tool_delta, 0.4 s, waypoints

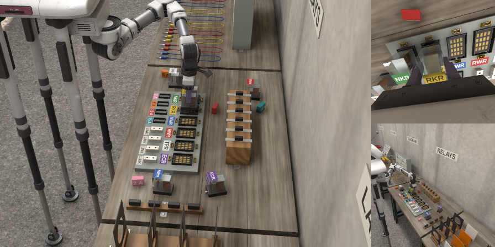R 4 1214 1682, -1 100 -1, -9 -1 -100, 50. Base. Camera 1312, -1 63 78, 100 1 0

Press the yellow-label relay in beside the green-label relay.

R500499507500500501490 B500500500
